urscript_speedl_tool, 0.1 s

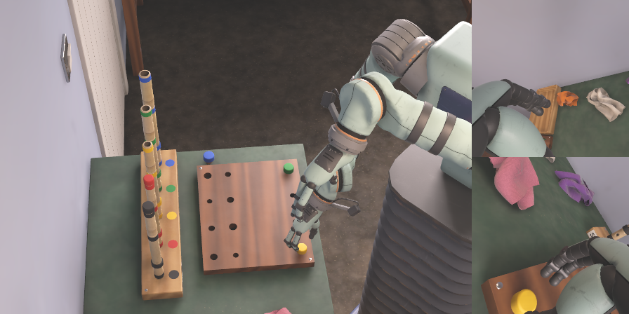R 154 1623 1079, 0 100 0, -82 0 -57, 39, tips 13 14 104, 20 65 105, 5 66 105. L 128 1071 803, 0 100 0, 69 0 73, 81, tips 13 10 103, 18 -89 104, 3 -90 105. Base. Camera 1668, -1 77 64, 100 1 0

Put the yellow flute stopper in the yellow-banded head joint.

speedl(in_tool([-0.002, 0.001, 0.015, 0.00, 0.00, 0.00]), a=5) # right
rq_move(131) # right
set_thumb([0.000, 0.000, 0.000]) # right
set_index([0.000, 0.000, 0.000]) # right
set_middle([0.000, 0.000, 0.000]) # right
speedl(in_tool([0.000, 0.000, 0.000, 0.00, 0.00, 0.00]), a=5) # left
rq_move(0) # left
set_thumb([0.000, 0.000, 0.000]) # left
set_index([0.000, 0.000, 0.000]) # left
set_middle([0.000, 0.000, 0.000]) # left
set_base([0.000, 0.000, 0.00])
